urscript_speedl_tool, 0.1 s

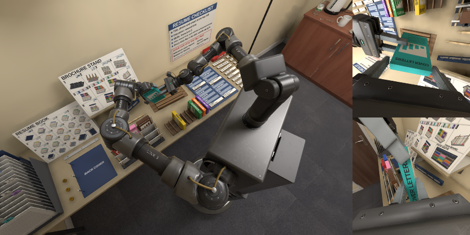R -142 851 661, -87 43 -24, -30 -6 95, 24. L -199 803 640, 24 79 57, -87 44 -24, 110. Base. Camera 1184, -3 87 49, 100 3 0

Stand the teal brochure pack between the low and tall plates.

speedl(in_tool([-0.006, 0.000, -0.003, 0.00, 0.00, 0.00]), a=5) # right
rq_move(255) # right
speedl(in_tool([0.001, -0.004, 0.003, -0.03, 0.00, 0.02]), a=5) # left
rq_move(93) # left
set_base([0.000, 0.000, 0.00])
